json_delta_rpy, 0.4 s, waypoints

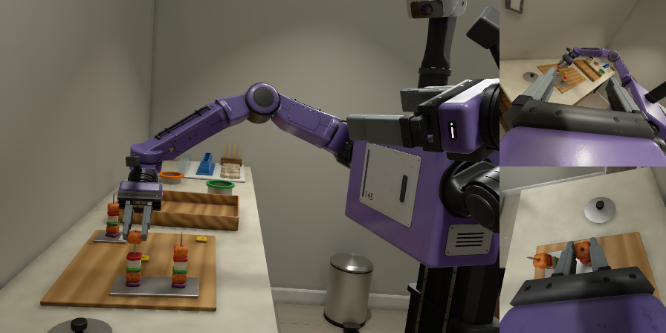R 656 -127 140, 14 74 -66, 98 -18 0, 28. L 400 360 459, 34 -94 -9, -88 -35 33, 94. Base. Camera 711 815 481, -30 -94 -19, -95 29 8

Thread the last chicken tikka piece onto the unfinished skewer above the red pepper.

{"right": {"position": {"x": 0.0, "y": 0.0, "z": -26.0}, "rotation": {"roll": 0.1, "pitch": -0.1, "yaw": -0.2}, "grip": 0.46}, "left": {"position": {"x": 0.4, "y": -0.4, "z": -0.1}}}
